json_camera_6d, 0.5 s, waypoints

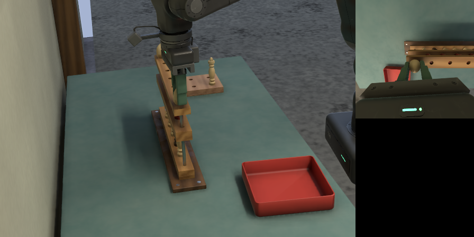R 5 -50 1278, 7 89 45, -24 -42 88, 28. Base. Camera 736, -6 -89 -44
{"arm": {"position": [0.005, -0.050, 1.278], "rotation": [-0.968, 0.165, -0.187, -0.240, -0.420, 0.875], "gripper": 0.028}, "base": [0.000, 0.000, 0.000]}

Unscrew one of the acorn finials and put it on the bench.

{"arm": {"position": [0.004, -0.053, 1.276], "rotation": [-0.967, 0.168, -0.193, -0.247, -0.419, 0.874], "gripper": 0.016}, "base": [0.000, 0.000, 0.000]}
